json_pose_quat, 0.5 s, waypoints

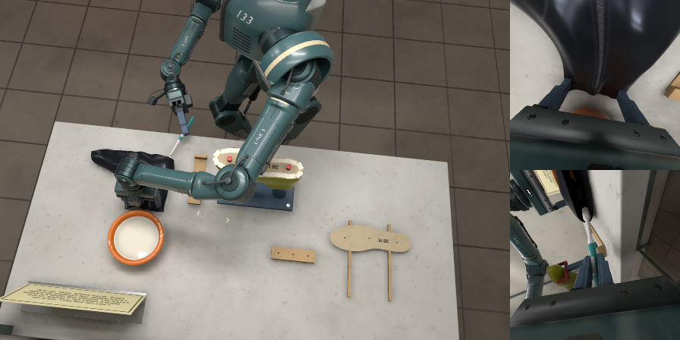R 327 74 42, 14 97 -21, -12 -19 -97, 12. L 531 236 25, 5 7 -100, -87 50 -1, 85. Base. Camera 437 730 1346, -18 -32 -93, -91 41 4
{"right": {"position": [0.327, 0.074, 0.042], "rotation": [0.629, -0.772, 0.091, -0.020], "gripper": 0.012}, "left": {"position": [0.531, 0.236, 0.025], "rotation": [0.038, -0.501, 0.865, 0.017], "gripper": 0.085}, "base": [0.000, 0.000, 0.000]}

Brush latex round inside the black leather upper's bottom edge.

{"right": {"position": [0.348, 0.060, 0.055], "rotation": [0.728, -0.640, 0.230, 0.086], "gripper": 0.000}, "left": {"position": [0.530, 0.237, 0.022], "rotation": [0.038, -0.502, 0.864, 0.018]}}
